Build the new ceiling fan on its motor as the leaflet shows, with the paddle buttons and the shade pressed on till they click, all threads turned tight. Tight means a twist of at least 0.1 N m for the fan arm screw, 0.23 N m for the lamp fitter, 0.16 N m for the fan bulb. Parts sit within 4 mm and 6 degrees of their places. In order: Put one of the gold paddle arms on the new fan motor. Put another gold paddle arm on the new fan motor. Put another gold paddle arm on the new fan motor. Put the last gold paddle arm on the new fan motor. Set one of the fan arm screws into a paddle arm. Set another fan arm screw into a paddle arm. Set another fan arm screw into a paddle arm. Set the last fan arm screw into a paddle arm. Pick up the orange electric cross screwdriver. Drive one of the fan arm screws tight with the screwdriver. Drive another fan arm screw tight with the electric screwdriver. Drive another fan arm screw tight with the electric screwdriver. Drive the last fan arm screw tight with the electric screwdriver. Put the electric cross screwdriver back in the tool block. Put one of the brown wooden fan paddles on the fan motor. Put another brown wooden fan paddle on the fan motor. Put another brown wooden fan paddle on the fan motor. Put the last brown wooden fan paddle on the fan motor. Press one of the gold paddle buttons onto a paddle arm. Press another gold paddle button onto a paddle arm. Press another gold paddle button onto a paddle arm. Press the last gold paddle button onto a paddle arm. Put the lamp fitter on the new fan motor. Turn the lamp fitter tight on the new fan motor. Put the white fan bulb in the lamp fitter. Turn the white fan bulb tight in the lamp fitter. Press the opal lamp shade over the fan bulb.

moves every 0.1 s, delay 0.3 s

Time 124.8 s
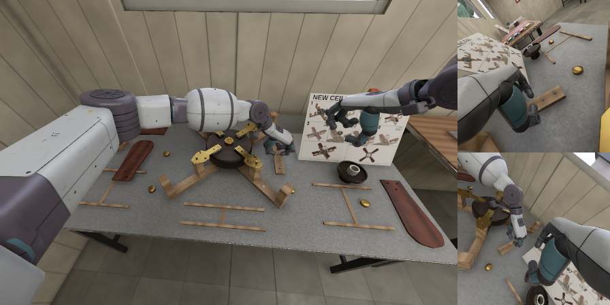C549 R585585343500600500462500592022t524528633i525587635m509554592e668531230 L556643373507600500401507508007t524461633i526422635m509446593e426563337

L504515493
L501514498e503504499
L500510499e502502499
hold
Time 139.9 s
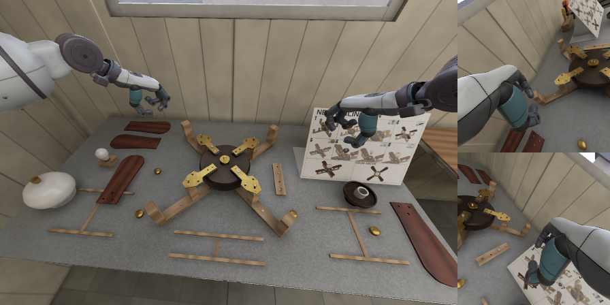C549 R585586344500600500462500592022t524528633i525587635m509554592e668532230 L433592380500600501426501432007t524461633i526423635m509446593e339536276

L558517479501512499500e518504528
L557520479500511499500e522506531
L557518479500511499500e523506531
L558516480500512498500e526506532
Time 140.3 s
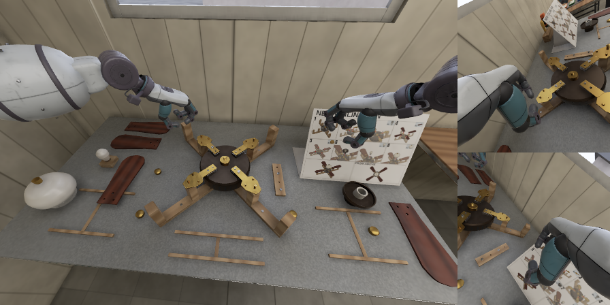C549 R586587344500600500462500592022t524528633i525587635m509554592e668532230 L459601371501600501416502446007t524462633i526423635m509446593e345537287

L557519479500512498500e528508532
L558517479501511498500e532507533
L558519478500511499500
L558518479500512499500
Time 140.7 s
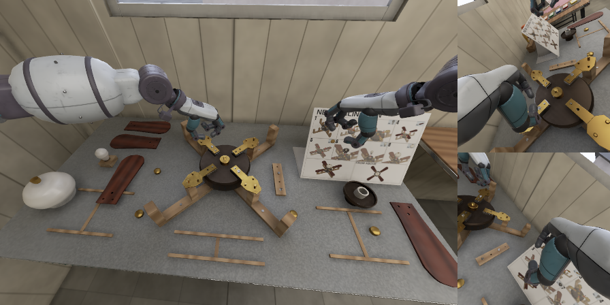C549 R585587344500600500462500592022t524528633i525587635m509554592e668532230 L483607362503600501408503462007t524462633i526423635m509446593e356539301

L558517480501512499500e542511532
L557518479500511499500e543511530
L557518480500511498500e546513528
L556521480500511498500e548515526
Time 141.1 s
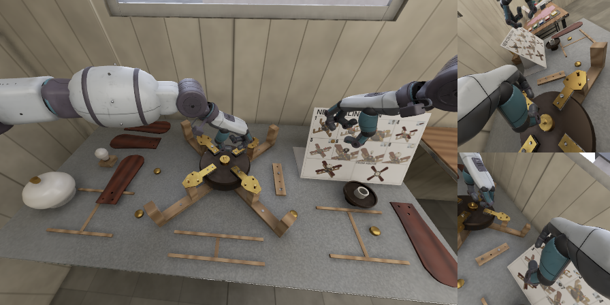C549 R585586344500600500462500592022t524528633i525587635m509554592e668532230 L509615353504600501402504478007t524462633i526423635m509446593e371542315

L553527481501511499500e547519522
L547536483500509499500e545524517
L537541487500507499500e538526511
L528542490500506499500e529527506
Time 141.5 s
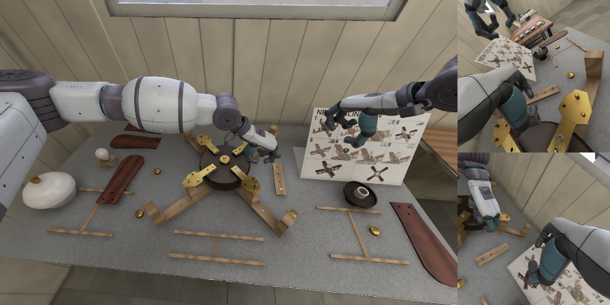C549 R585586344500600500462500592022t524528633i525587635m509554592e668532230 L533623345506600500400506495007t524462633i526423635m509446593e391548328

L518533494501504499500e520521503
L511523496501502499500e512514501
L505510498e505506500
L501504499500500499500
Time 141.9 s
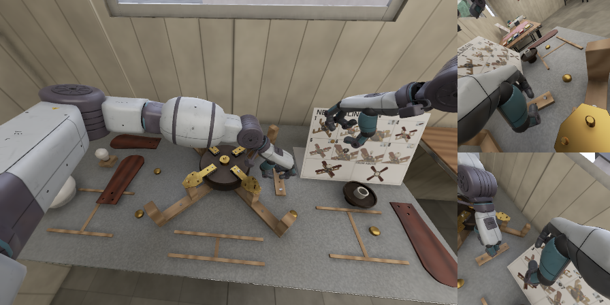C549 R585587344500600500462500592022t524528633i525587635m509554592e668532230 L548641339506600499400506506007t524462633i526423635m509446593e409558334

hold
hold
L500499501
hold
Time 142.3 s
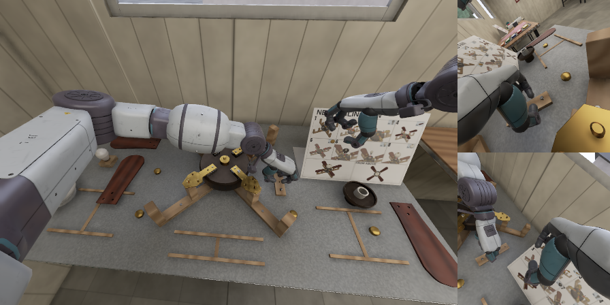C549 R585587344500600500462500592022t524528633i525587635m509554592e668532230 L551645338507600499400507507007t524462633i526423635m509446593e412562334

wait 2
L506505493
L511510486
L511514487
L507515493
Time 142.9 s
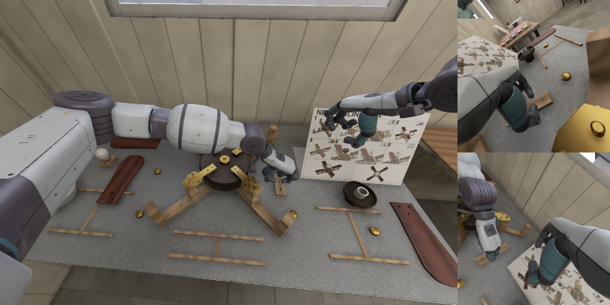C549 R585587344500600500462500592022t524528633i525587635m509554592e668532230 L551645338507600499400507507007t524462633i526423635m509446593e412562334

L502514497
L500510499
L500505499
L500503499
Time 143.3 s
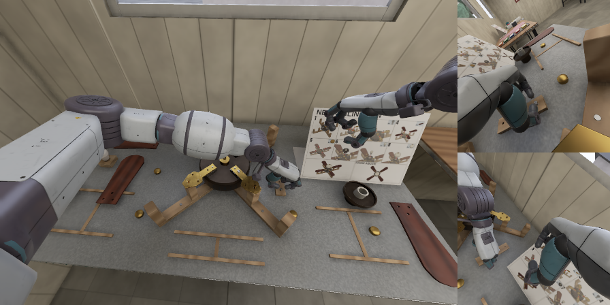C549 R585587344500600500462500592022t524528633i525587635m509554592e668532230 L554650334507600499400507507007t524462633i526423635m509446593e416566334

Lt500500501
hold
Li499499500
hold
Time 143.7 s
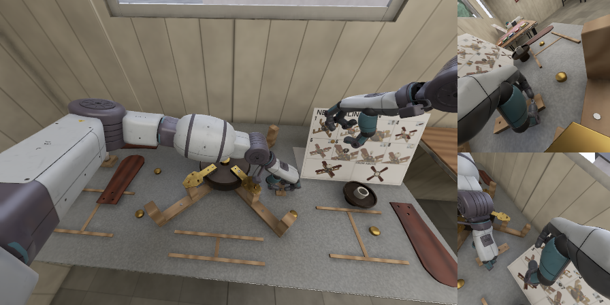C549 R586587344500600500462500592022t524528633i525587635m509554592e668532230 L555652334507600500400507507007t524461632i527423635m509446593e417568334

hold
L500501499
L500500499t501500502
L500500498
hold
L499502499t500501501
L499503499
Le501498501
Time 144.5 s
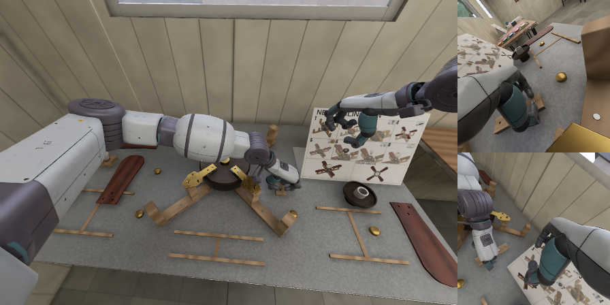C549 R585587344500600500462500592022t524528633i525587635m509554592e668532230 L555652333507600499400507507007t524461634i526422635m509446593e416568334

hold
Lt501502501
hold
Lt501500500i500502500
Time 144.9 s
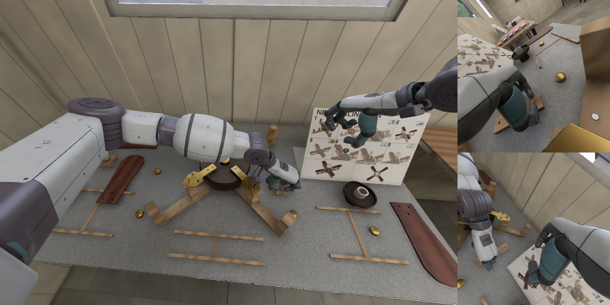C549 R586587344500600500462500592022t524528633i525587635m509554592e668532230 L554652333507600500400507507006t524460633i526422635m509446593e416567334

L500502500t501496500i501505500
L500501500t500496500
Li500505500
Lt500497500i500505500
Lt500501500i500505500
Li500500499m500500499
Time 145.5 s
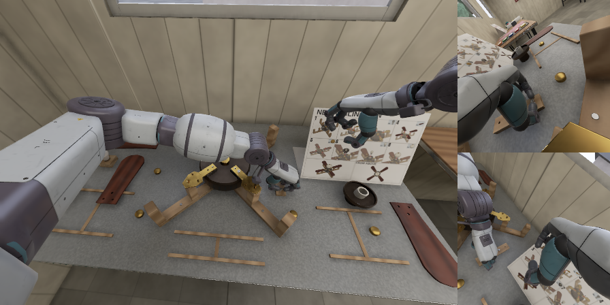C549 R586586344500600500462500592022t524528633i525587635m509554592e668532230 L554652333507600499400507507001t524457633i527426635m509446593e416567334

Lm500500497
L500499500t500498499i500501499
L500491500i500502500m500500497
L499481500
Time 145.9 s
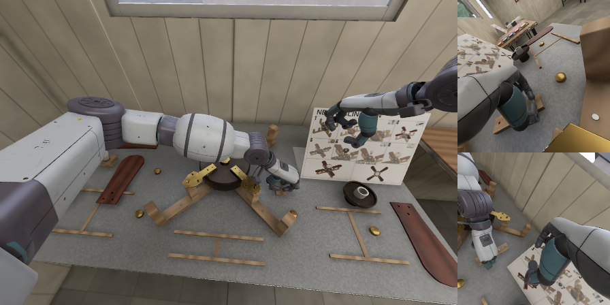C549 R585586344500600500462500592022t524528633i525587635m509554592e668532230 L554652333507600499400507507000t524458633i527429636m509446593e416567334

L493468500
L486459501500501500500t501498500m500500499e483474501
L476453502e474469498
L467453503499502501500e465471493
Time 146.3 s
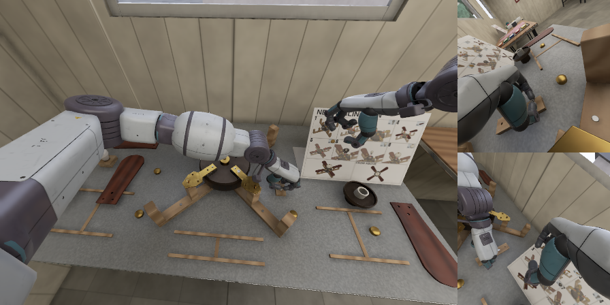C549 R585586344500600500462500592022t524528633i525587635m509554592e668532230 L554648333507600499400507507000t524457633i527429635m509446589e415565334

L459457504499502501500e459474488
L453463504499502500500e454478483
L446475504499502500500e449486477
L442484505499503500500e447491472
